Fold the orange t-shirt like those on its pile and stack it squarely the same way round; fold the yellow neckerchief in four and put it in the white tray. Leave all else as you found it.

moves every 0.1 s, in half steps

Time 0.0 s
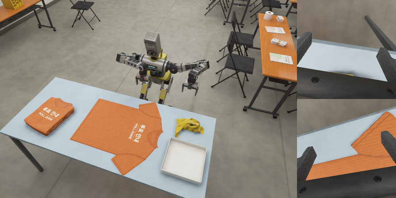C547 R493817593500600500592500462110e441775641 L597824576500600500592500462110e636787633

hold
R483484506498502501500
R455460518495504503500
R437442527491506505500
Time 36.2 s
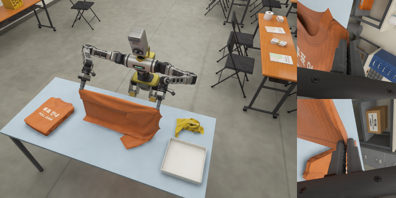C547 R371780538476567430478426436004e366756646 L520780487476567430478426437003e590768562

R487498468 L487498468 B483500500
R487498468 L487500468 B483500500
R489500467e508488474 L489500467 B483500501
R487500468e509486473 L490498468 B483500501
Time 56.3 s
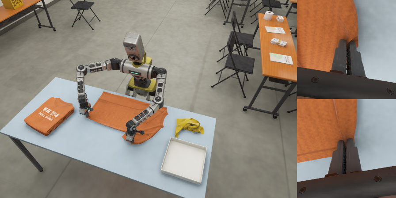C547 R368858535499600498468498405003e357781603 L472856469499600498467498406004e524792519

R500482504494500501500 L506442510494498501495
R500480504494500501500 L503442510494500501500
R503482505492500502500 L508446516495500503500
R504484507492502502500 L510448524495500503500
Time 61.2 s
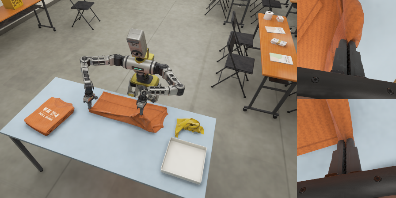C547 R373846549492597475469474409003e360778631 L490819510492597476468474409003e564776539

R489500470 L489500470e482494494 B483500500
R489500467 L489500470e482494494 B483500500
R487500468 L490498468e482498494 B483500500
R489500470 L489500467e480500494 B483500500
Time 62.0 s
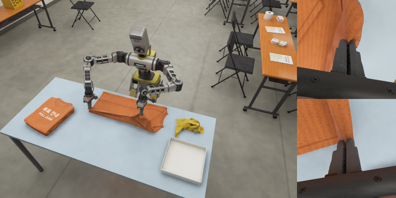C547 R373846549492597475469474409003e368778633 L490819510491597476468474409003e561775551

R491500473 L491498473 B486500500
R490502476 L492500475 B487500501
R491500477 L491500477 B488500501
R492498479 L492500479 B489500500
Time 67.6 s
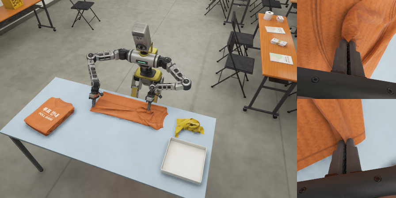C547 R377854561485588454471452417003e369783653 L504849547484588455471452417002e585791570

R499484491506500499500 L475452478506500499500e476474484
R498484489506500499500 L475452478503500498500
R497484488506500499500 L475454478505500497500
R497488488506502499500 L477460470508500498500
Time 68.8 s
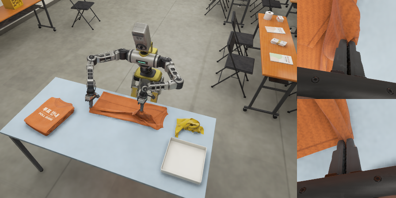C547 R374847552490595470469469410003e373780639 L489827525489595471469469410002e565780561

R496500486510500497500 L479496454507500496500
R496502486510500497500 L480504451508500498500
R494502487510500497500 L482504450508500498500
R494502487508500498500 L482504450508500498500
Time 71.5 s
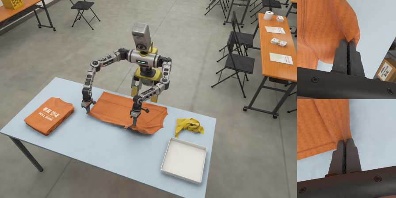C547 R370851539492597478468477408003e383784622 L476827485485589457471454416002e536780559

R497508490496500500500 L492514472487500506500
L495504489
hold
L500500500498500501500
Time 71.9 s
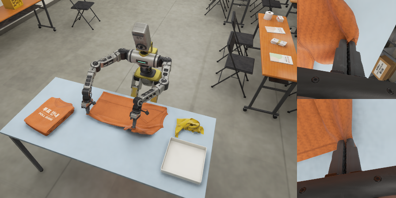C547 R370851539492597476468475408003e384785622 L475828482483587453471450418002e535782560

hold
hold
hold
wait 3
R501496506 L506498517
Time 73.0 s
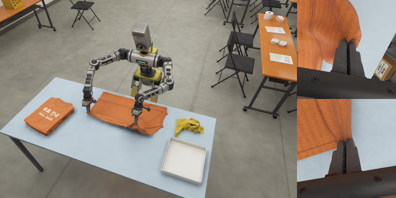C547 R371850542491596473469472409003e380783626 L479827492484587454471451418002e546781559

R505494516496500500500 L515496540503500501500
R506494513497500502500 L517496539503500501500
R506494513495500503500e489484521 L515496540
R504494514494500501500 L514500543502500499500
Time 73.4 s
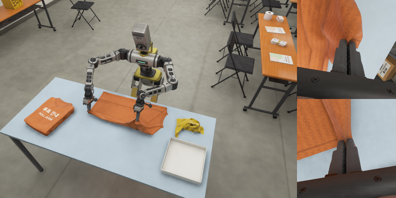C547 R372849545489595470469468410003e377781631 L482826500484588455471452417002e554780559

R505496516494500501500 L517504543
R505498516492500502500 L517506543e534494505
R504498514492500502500 L517510543
R504498514492500502500 L514508543
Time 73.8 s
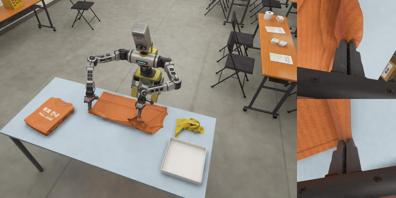C547 R373848548488593465470463412003e374780636 L486827510484588455471452417002e561780560

R505498516492500502500 L514508543
R505498516492500502500 L515508545
R504498514492500502500 L517508543
R504500514493500504500 L517512539
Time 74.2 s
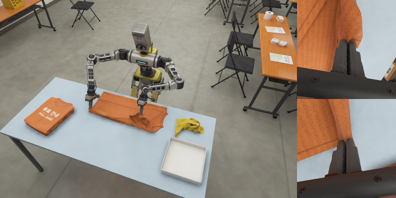C547 R374847551486590460470457414003e372780642 L489829519484588455471452417002e567780562

R506504513493500504500 L514518538500500500500
R506504513492500502500 L514522538498500501500
R503504512492500502500 L516522537
R503504512492500502500 L516520537498500501500
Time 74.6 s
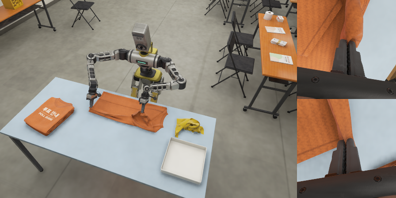C547 R374848554484588455472452417003e370780646 L492833527484587454471451417002e572782563

R506506513492500502500 L514520538
R506506513492500502500 L514520538498500501500e514500508
R504506514492500502500 L516520537497500499500e519502507
R505508511490500503500 L514524534497500499500
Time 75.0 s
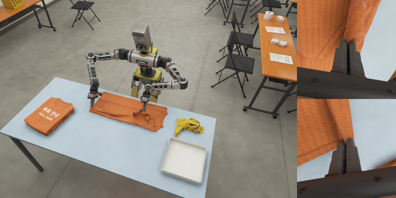C547 R375849557483585450472447420003e369781651 L495838535484587453472450418002e576783565

R505510511490500503500 L511528530498500501500
R503508510490500503500 L511528526497500502500
R505508511492500502500 L511530526
R503510512492500502500 L511528526497500502500
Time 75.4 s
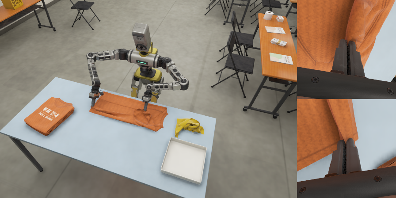C547 R376851559481581444474441424003e368783655 L497844541483586451472448419002e578787566

R503510510490500503500 L512528528
R503510510490500503500 L510528524496500500500
R502512508490500503500 L507530519494500501500
R502512508490500503500 L506530517492500502500
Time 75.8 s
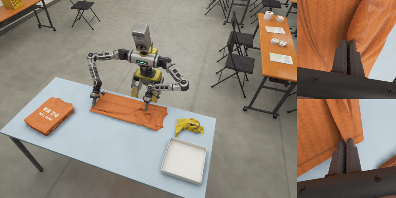C547 R377854561479576439475435428003e368785658 L499850546482583448473445421002e580791567

R502512508492500502500 L508528516494500501500
L506518510497500502500
R500504500498500501500
R500500500
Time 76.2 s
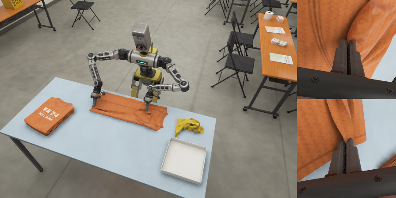C547 R377855562478574437476433430003e367786659 L500853548481582446473443422002e581794568

R500500500
hold
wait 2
R500500500500500500510 L500502500500500500510
R501502502500500500514 L501502502500500500514
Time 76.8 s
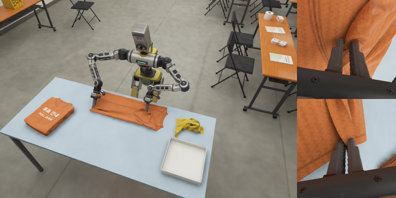C547 R377855562478574437476433430016e367786659 L500854548481582446473443422016e581794568

L502502503
R501502506 L503502505
R504502514503500498500 L507502512505500497500
R507502524506500499500e499492510 L511502522511500495500
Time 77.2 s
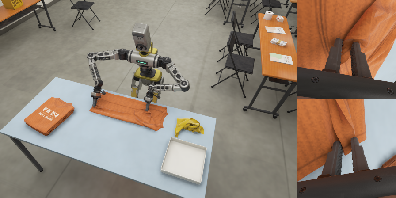C547 R378855564479575438475434429017e367786660 L501854550482584448473445421016e581794568

R510502529508500498500e498490513 L511500526513500494500
R510502529508500498503 L512500528516500495503
R509502527508500498500 L514500527516500495500
R510502529510500497500 L514500527513500494500
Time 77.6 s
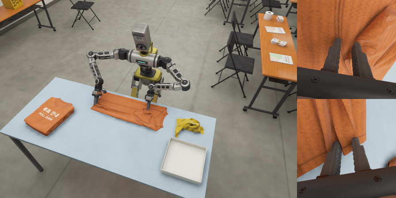C547 R380855570480579442475439425019e367785664 L504854556485589458471455416019e583792569

R510502529509500495500 L514500527513500494500
R509498527510500497505 L513496525516500495505
R504484518517502494500 L509484515517500494500
R502472508525500492504 L504470507516500492504
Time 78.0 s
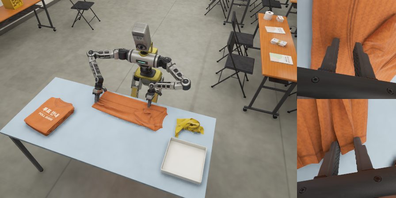C547 R381853575483585451472448420028e367783666 L506852560489594468469466411028e584790569

R502462503529500490500 L503464505516500492500
R503460505529500490505 L503462505517500494505
R503458505529500490500 L505462504517500494500e498470497
R503460505529500490500e505474466 L502464503517500494500
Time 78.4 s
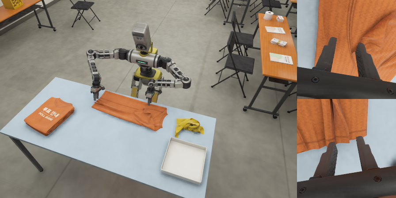C547 R382845576490595470469468410033e367779661 L507843561493598480468479408033e583785568

R502476503519500493500 L501476502
L501492502503500498500
hold
hold
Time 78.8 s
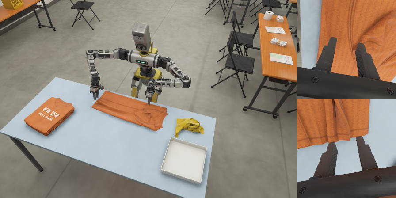C547 R382843576492597476468474409033e368777658 L507841562494598483468483407033e582783568

R498504489506500499491 L482506474504500500491
R497510480513500494483 L463510450510500497483
R496514474516500492500 L454512439511500495500
R497512476516500495493 L456512443511500495493
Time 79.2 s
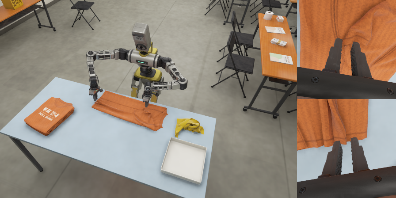C547 R382845572495599485467484407009e369776651 L500843552497599490467490406009e575784564

R498510478516500495500 L456510443510500497500
R497512476517500494491 L455512441510500497491
R494512475517500494500 L455512441510500497500
R495512477516500495500 L460512445510500497500
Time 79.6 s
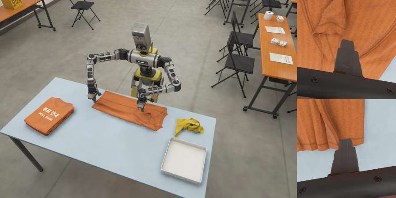C547 R381847567499600498467498406000e373777640 L490846539500600499467499406000e562786560

R497518483 L473520463
R497528490 L487530482
R497532495 L496536493
R498528497500500500500 L497534495
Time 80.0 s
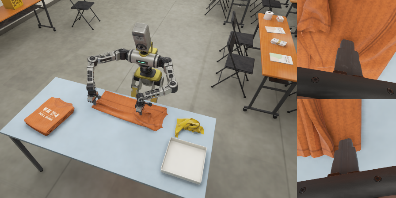C547 R380853565500600500467500406000e375780635 L488852535500600500467500406000e555789559

R501518502 L507522503
R503506510 L517506513e520496502
R505500516 L522500517e528494504
R504498518 L522500517501500502500e525496503
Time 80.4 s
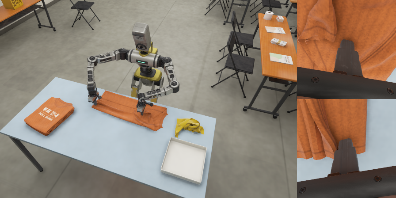C547 R381854567500600500467500406000e375780636 L491854538500600500467500406000e558789560

R503500517 L522500517
R503500517 L523500519
R503498517 L522498517
R505500516 L520500518
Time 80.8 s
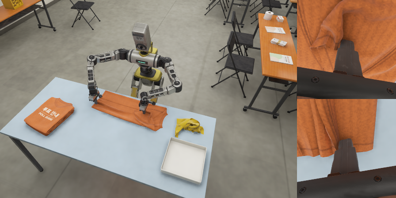C547 R382854571500600500467500406000e373780640 L496854541499600500467500406000e564789561

R505500516 L520500518
R503500517 L523500519
R503498517 L523500519
R503500517 L522500517
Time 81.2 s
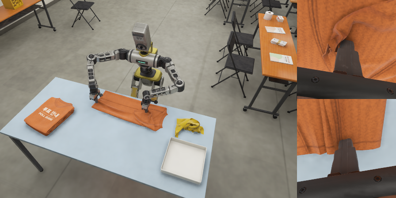C547 R383854574500600500467500406000e372780643 L500854545499600500467500406000e569789563

R505500516 L522500517
R505498516 L522500517
R505496516 L522500517
R505496516 L523500519
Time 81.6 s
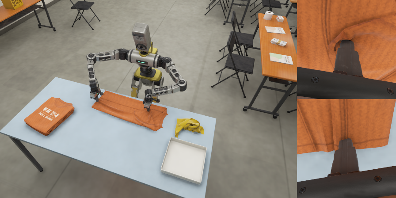C547 R384854578500600500467500406000e371779646 L505854549499600500467500406000e574789564

R505498516 L523500519
R505498516 L522500517
R505498516 L522500517
R505496516 L522500517
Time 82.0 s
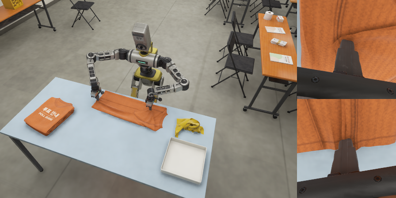C547 R385853581500600500467500406000e370779649 L510854553499600500467500406000e580789567

R505496516e497494511 L520500518
R504494514e497492511 L520496518
R504478514e498486515 L519478516
R506460513e497486518 L516460514e517480508
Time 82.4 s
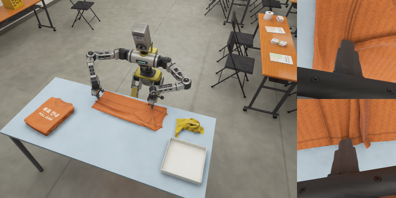C547 R386850584500600500467500406000e369777652 L514851557500600500467500406000e584788569

R505448511 L512448512
R503450510 L511450510
R501470506 L507470508
hold
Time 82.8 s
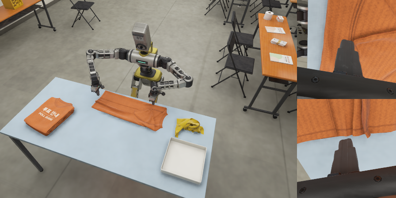C547 R386841586500600500467500406000e368775655 L516843559499600500467500406000e587783571

R500500500
hold
hold
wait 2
R506500499500502500510 L498500497500502500510
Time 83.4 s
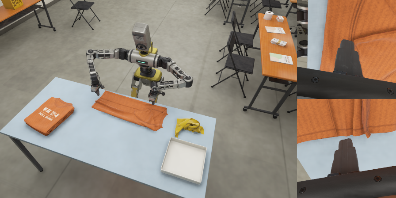C547 R386841586500600500467500406003e368775655 L516843558500600500467500406000e587783571

R540494489500508500507 L492494484500508500507
R580490482500516500500 L483490468500516500500
R599488478500520500505 L481488460500520500505
R600488476500520500508e520482441 L479486461500520500508
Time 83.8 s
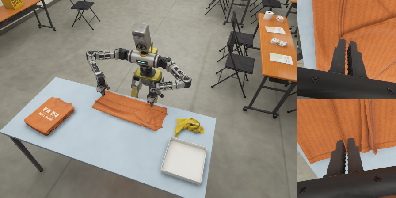C547 R403839582500600500456500410012e370774648 L512841552500600501456500410012e583783569

R601488478500520500500e526480435 L479486461500520500500
R601488478500520500504e529482436 L479486461499520498504
R600490476499520498500e533484435 L479486461497520499500
R599490478499520498504 L479488461498520501504
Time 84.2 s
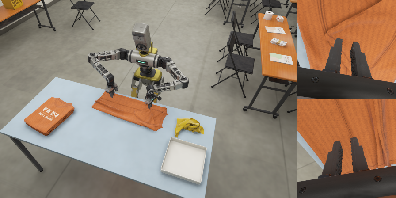C547 R424837578500600500443500418020e377770634 L508838544500600500443500418020e577782565

R599488478500520500500 L481488460500520500500
R601488478500520500504 L481486460500520500504
R600488476499522498500 L479486461500520500500
R599488478499522498504 L479488461498520501504
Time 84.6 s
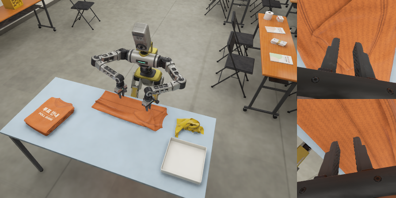C547 R446834573500600500431500427028e388767619 L504835535500600501431501427028e571781563

R599488478500520500500e570484441 L479488461498520501500
R601490478500520500504 L481486460500520500504
R601488478499520498500 L481486460500520500500e464486491
R592490479499518498500 L481488465498518501500
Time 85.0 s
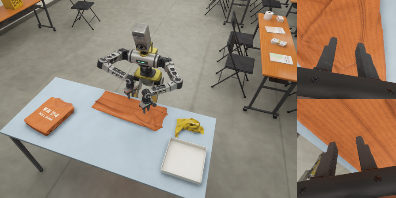C547 R468832569500600500421500438032e405765607 L499832527500600501421500438032e564779561

R557494486499512498500 L488492479498512501500
R520498495
L499500498
hold
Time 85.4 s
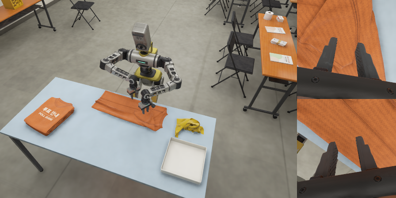C547 R472831568500600500419500441032e411765604 L498831525499600500419500441032e561779560

R500500500 B501500500
B510500500
B525500500
B539500499
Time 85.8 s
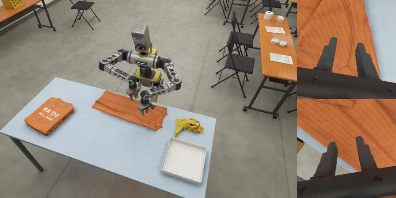C547 R470831562500600499419500441032e409764599 L496831519499600500419499441032e560779556

B543500499
B537500500
B521500500
B506500497
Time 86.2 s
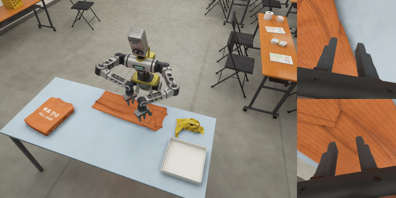C547 R466832548500600500419500441032e404765585 L491832506499600500419500441032e555779542

B498500490
B497500480
L497500499 B499500470
R497500499 B500500461
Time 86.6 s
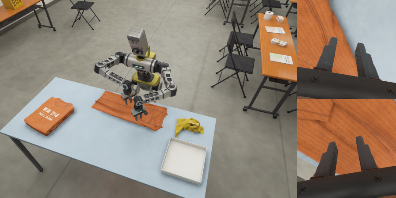C547 R460831552500600500415500447032e401765591 L482831507499600500415500447032e550779539

B501500452
B501500444
L497500499 B500500436
R498500501 B500500431
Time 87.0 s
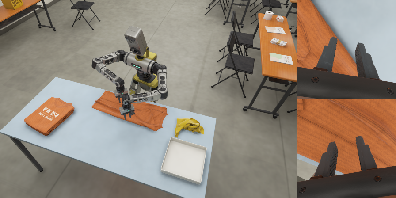C547 R444831559500600500407500463032e393764606 L458831511499600500407500462032e531779531

B500500426
B500500422
B500500419
B500500418
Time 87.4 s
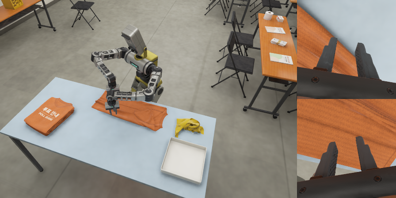C547 R425831572500600499401500485032e387764630 L428831522500600500401500485032e504779525

B500500419
B500500420
B500500422
B500500426
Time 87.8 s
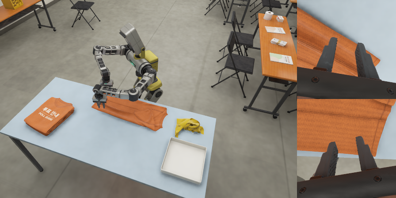C547 R409831590500600499400500509032e386764655 L401831541500600500400500509032e475779525

B500500431
B500500437
B500500444
B500500453
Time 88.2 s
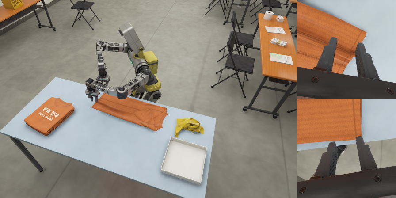C547 R401831606500600499404500527032e390765675 L383831559500600500404500527032e452779531

R502500499 L502500499 B500500462
B500500471
B500500480
R499500498 B500500490
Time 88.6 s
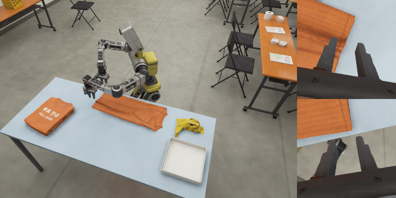C547 R398831613500600499406500534032e393765684 L377831568500600500406500534032e442779535

R501500497 L501500497
hold
hold
hold
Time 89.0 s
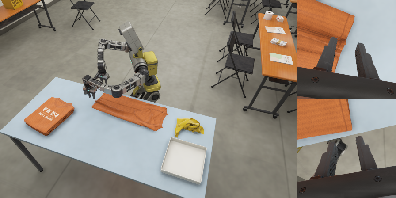C547 R398831613500600500406500534032e394765684 L377831567500600501406500534032e442779535

R502526499 L502526496
R503552498 L503552493
R505564497502498499500 L504564491499498498500
R504562495 L504562491
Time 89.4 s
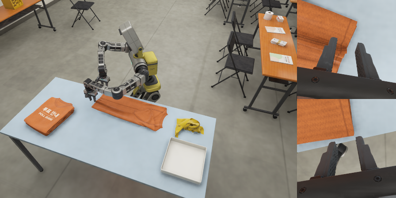C547 R399842612500600500406500534032e393769683 L378842566500600500406500534032e442783534

R505562497500498500500 L505562492500498500500
R503560498 L505560492
R502546499 L502546496
R502528499 L501530497
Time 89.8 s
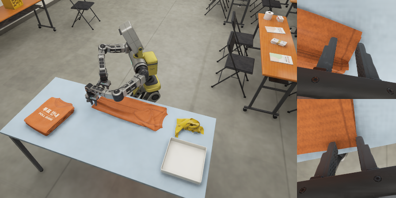C547 R400853612500600500406500533032e393776680 L378853565500600500406500533032e443789534

R502520499 L500522500
R500522500 L500520500
R500522500 L500522500e497500502
R500520500 L500520500e497500502
